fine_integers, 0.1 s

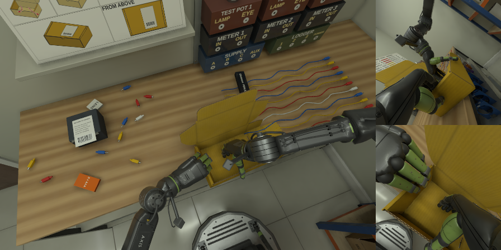R 420 -38 832, -35 4 -94, 93 12 -34, 91, tips 14 -13 122, 20 93 126, 3 93 124, -12 93 121, -28 93 108. L 445 68 855, 37 -49 -79, -1 84 -53, 10, tips 15 -34 123, 21 -58 126, 4 -60 126, -13 -64 122, -27 -55 109. Base. Camera 309 168 1539, 41 -13 -90, -34 -94 -1
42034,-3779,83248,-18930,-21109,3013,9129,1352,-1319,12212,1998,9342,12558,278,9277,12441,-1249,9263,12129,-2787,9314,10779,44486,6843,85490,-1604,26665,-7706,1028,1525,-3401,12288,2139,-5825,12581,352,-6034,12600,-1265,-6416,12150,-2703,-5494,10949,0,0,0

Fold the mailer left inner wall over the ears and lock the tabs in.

41601,-3802,82016,-18687,-20900,3422,7592,1461,-413,12406,2133,9642,12537,355,9778,12519,-1253,9244,12130,-2829,9378,10750,44582,6679,84593,-1753,25771,-6331,0,1625,-4501,11988,2039,-5025,12281,452,-5534,12400,-1241,-6269,12076,-2745,-5490,10950,5,1,-2
